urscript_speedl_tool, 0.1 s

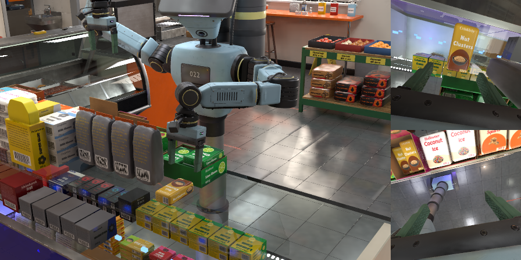R -358 361 1883, 1 100 0, -80 0 61, 110. L -45 606 1340, -8 99 -9, -80 -1 61, 86. Camera 702, -1 35 94, 100 2 0

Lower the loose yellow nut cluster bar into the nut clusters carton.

speedl(in_tool([0.000, 0.000, 0.000, 0.00, 0.00, 0.00]), a=5) # right
rq_move(0) # right
speedl(in_tool([0.040, 0.021, 0.033, 0.02, 0.12, 0.01]), a=5) # left
rq_move(55) # left
